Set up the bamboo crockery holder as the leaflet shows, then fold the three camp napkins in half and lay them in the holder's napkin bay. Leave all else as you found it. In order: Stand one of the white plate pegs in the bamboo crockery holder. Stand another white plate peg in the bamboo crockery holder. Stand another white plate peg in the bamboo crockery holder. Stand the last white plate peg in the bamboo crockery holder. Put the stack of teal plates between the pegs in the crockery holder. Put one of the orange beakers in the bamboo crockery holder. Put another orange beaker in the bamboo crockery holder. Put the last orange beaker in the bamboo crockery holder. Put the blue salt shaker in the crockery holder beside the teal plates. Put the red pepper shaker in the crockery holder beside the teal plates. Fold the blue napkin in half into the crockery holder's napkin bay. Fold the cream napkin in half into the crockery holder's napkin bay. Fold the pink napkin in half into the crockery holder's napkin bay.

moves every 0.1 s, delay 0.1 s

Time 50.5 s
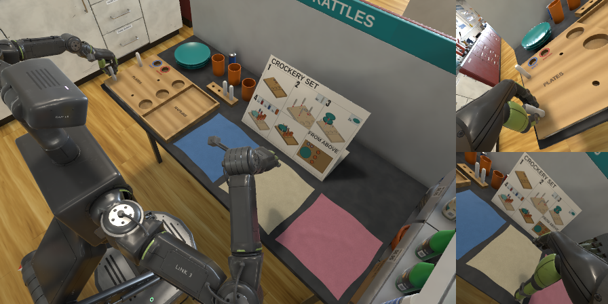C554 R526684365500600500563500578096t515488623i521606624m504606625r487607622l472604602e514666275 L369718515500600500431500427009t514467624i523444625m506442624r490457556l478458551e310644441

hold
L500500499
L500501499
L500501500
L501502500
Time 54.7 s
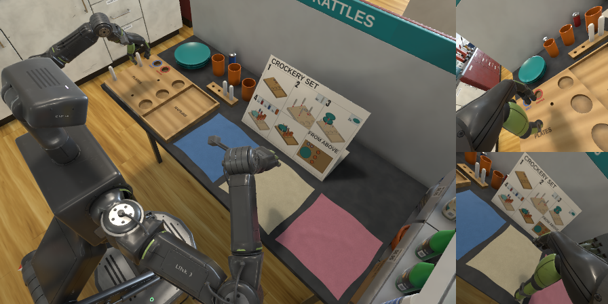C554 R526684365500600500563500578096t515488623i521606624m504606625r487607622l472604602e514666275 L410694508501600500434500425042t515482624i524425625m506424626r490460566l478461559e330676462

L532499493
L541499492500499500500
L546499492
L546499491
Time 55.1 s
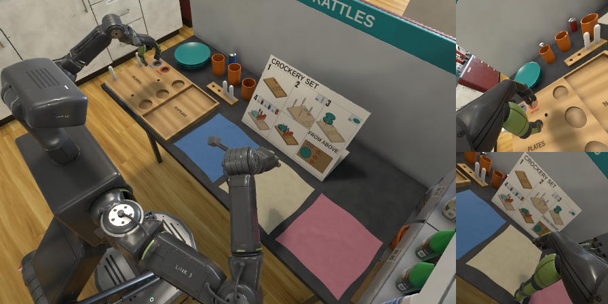C554 R526685365500600500563500578096t515488623i521606624m504606625r487607622l472604602e514666275 L426694506500600500434500425042t515482624i524425625m506424626r490460566l478461559e350686469

L545499490501499500500
L544499491
L544499491
L544499491500499500500
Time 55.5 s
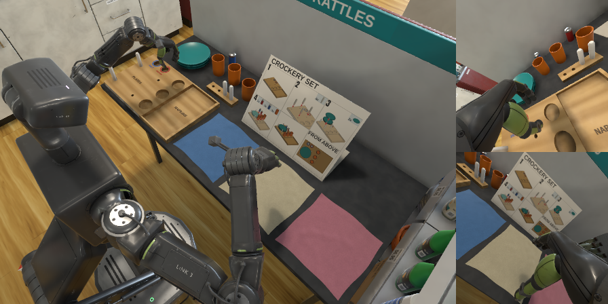C554 R526685365500600500563500578096t515488623i521606624m504606625r487607622l472604602e514666275 L446694502500600500435500424042t515482624i524425625m506424626r490460566l478461559e370688472

L544500491
L544500492
L544500492
L543501491501499499500
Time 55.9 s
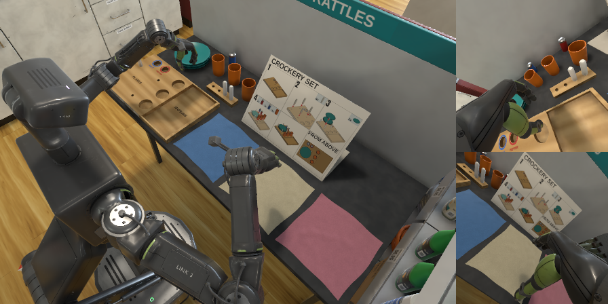C554 R526685365500600500563500578096t515488623i521606624m504606625r487607622l472604602e514666275 L463694499499600500435499424042t515482624i524425625m506424626r490460566l478461559e384687471

L544502491501498499500
L544503492
L543505492500499500500
L542509492
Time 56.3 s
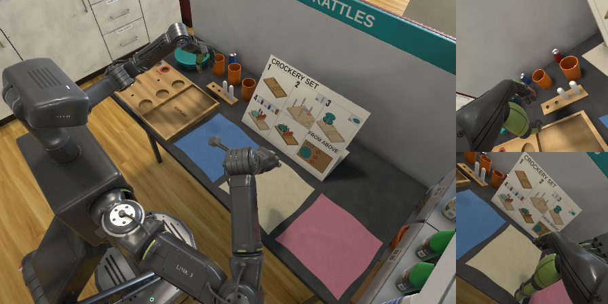C554 R526685364500600500563500578096t515488623i521606624m504606625r487607622l472604602e513666275 L485695496499600500437500422042t515482624i524425625m506424626r490460566l478461559e405683466

L539515493
L530523495
L515531497
L503535500
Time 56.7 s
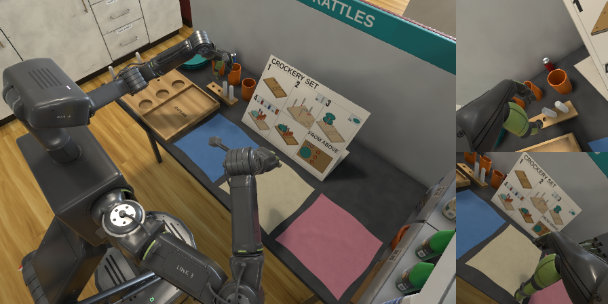C554 R527685364500600500563500578096t515488623i521606624m504606625r487607622l472604602e513666275 L499702493499600500437499422042t515482624i524425625m506424626r490460566l478461559e414683461

L498532501e492516500
L497526501
L498519500
L499511499
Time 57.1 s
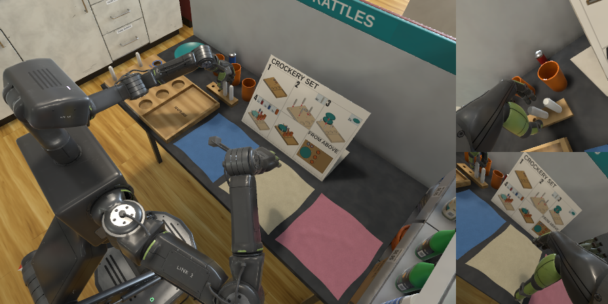C554 R526685364500600500563500578096t515488623i521606624m504606625r487607622l472604602e514666275 L500717493499600500437500422042t515482624i524425625m506424626r490460566l478461559e412690460

L499505500
hold
hold
hold
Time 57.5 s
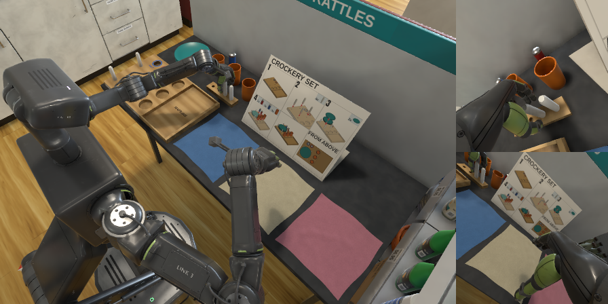C554 R526685364500600500563500578096t515488623i521606624m504606625r487607622l472604602e514666275 L500719493499600500437500422042t515482624i524425625m506424626r490460566l478461559e412691459

hold
hold
L497499500
hold
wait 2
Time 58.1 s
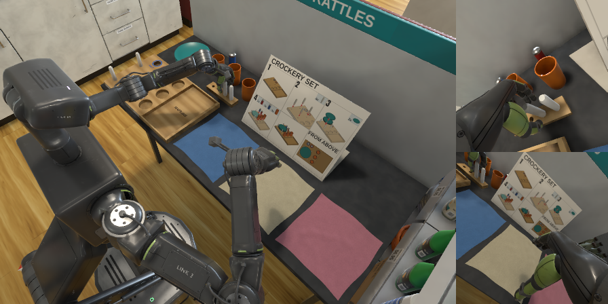C554 R526685364500600500563500578096t515488623i521606624m504606625r487607622l472604602e514666275 L500719493499600500437500422042t515482624i524425625m506424626r490460566l478461559e412691460

Lt500496500i500505500m500505500
hold
Lt500496500i500505500m500505500
Lt500497500i500505500m500505500
Lt500497500i500505500m500505500
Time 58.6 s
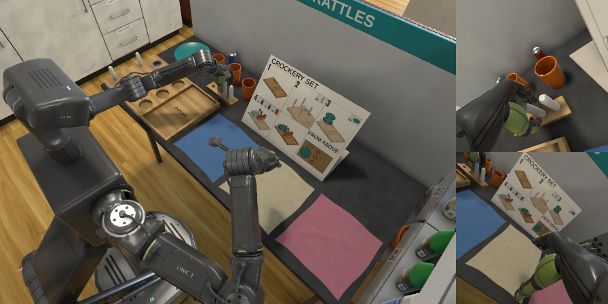C554 R526685364500600500563500578096t515488623i521606624m504606625r487607622l472604602e514666275 L500719493499600500437500422032t515477624i524431625m506431626r490460566l478461559e412691460

Lt500497500i500505500m500505500
Lt500497500i500505500m500506500
Lt500496500i500505500m500506500
Lt500496500i500505500m500506500
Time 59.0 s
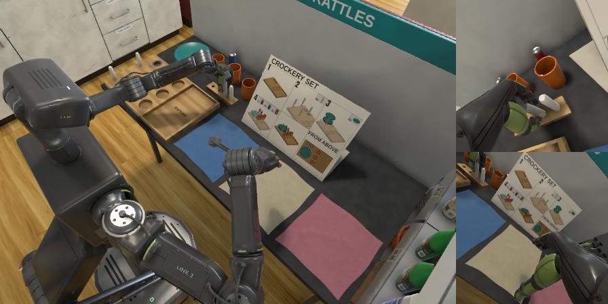C554 R526685364500600500563500578096t515488623i521606624m504606625r487607622l472604602e514666275 L500719493499600500437500422022t515474624i524437625m506438626r490460566l478461559e412691460

Lt500502500i500505500m500506500
Li500505500m500506500
Li500505500m500506500
Li500506500m500506500
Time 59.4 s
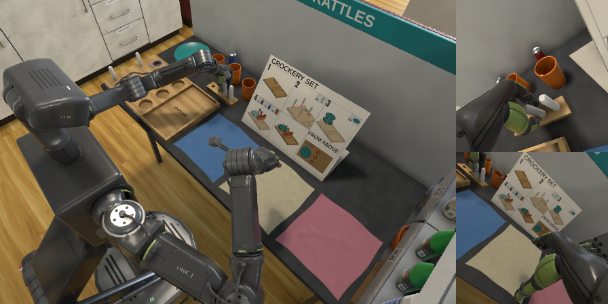C554 R526685364500600500563500578096t515488623i521606624m504606625r487607622l472604602e514666275 L500719493499600500437500422017t515475624i524443626m506444626r490460566l478461559e412691460

Li500506499
Lt500495500i499502499m500502499
Lt501488498i499503498m500504497r500500498l501499499
Lt501481496i498505498m500506496r500500497l501499497
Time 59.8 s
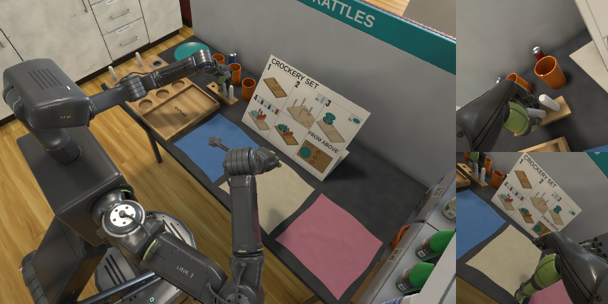C554 R526685364500600500563500578096t515488623i521606624m504606625r487607622l472604602e514666275 L500719493499600500437500422012t515474624i524446625m506448625r490460565l478461559e412691460

Lt501482495i498508497m500508496
Lt501487497m499507497r500500497
Lt500488497i498508497r500500497l500500498
Lm499508496l500500498
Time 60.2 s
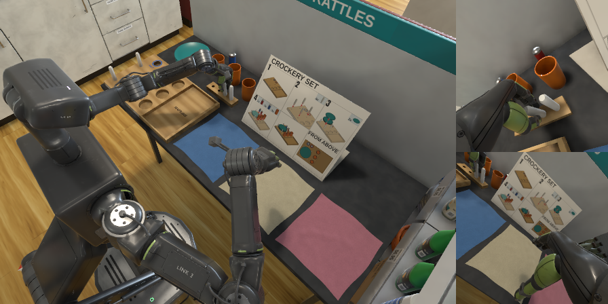C554 R526685364500600500563500578096t515488623i521606624m504606625r487607622l472604602e514666275 L500719493499600500437500422010t515472624i524446625m506448625r490460562l479460556e412691460

Lt501488497r500500497l500499498
hold
L498497500i499507498r500499497l500499498
L498492500
